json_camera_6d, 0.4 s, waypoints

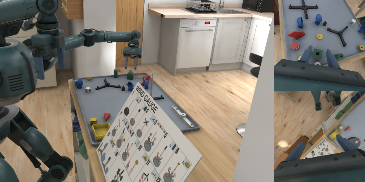R -277 -71 877, -4 91 41, 28 -39 88, 110. L -37 -146 1618, -12 95 -30, -99 -10 10, 48. Base. Camera 1450, 4 -91 -41
{"right": {"position": [-0.277, -0.071, 0.877], "rotation": [-0.959, -0.152, 0.238, 0.279, -0.387, 0.879], "gripper": 0.110}, "left": {"position": [-0.037, -0.146, 1.618], "rotation": [-0.061, -0.312, -0.948, -0.991, -0.095, 0.095], "gripper": 0.048}, "base": [0.000, 0.000, 0.000]}

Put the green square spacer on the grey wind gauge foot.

{"right": {"position": [-0.277, -0.071, 0.877], "rotation": [-0.959, -0.152, 0.238, 0.279, -0.387, 0.879], "gripper": 0.110}, "left": {"position": [-0.041, -0.096, 1.641], "rotation": [-0.073, -0.313, -0.947, -0.989, -0.100, 0.109], "gripper": 0.048}, "base": [0.000, 0.000, 0.000]}
